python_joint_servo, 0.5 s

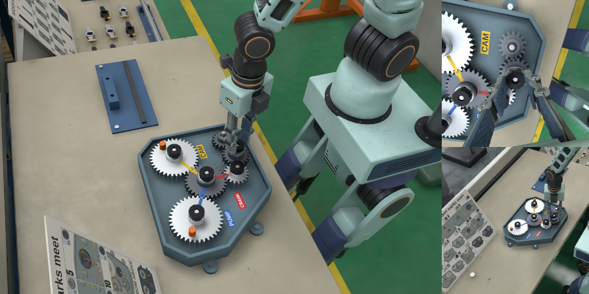R joints -12 9 -19 146 6 26 -127, 298 -32 101, 0 -1 -100, -91 -42 0, 32. Torso joints 405. Base. Camera 605 551 828, -27 -60 -75, -94 34 7
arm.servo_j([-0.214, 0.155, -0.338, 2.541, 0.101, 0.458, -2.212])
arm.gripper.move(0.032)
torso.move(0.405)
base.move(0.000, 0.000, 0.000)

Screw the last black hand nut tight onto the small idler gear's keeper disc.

arm.gripper.move(0.045)
